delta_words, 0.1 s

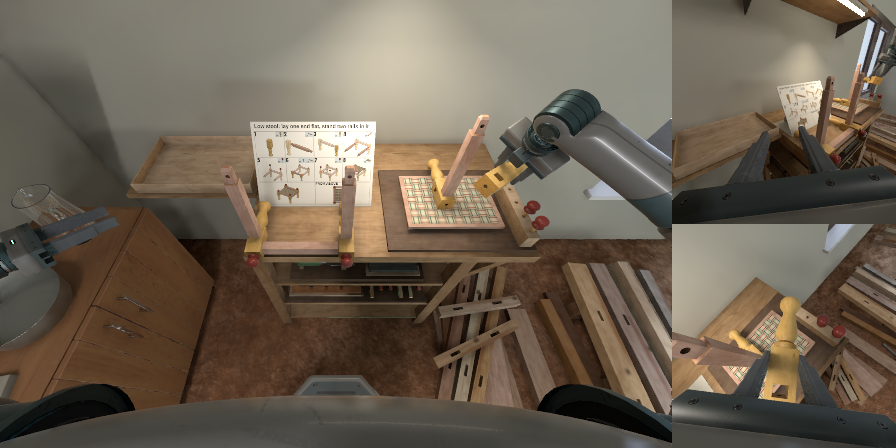R 458 500 528, 23 88 41, 54 24 -81, 50. L -558 520 391, 61 24 75, 79 -15 -59, 54. Base. Head 0 54. Camera 794, 0 81 58, 100 0 0

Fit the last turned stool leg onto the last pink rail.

R right 2 up 90 away 17 tipaway 2 ccw 15 tipright 4 close 10 L right 0 B500500500
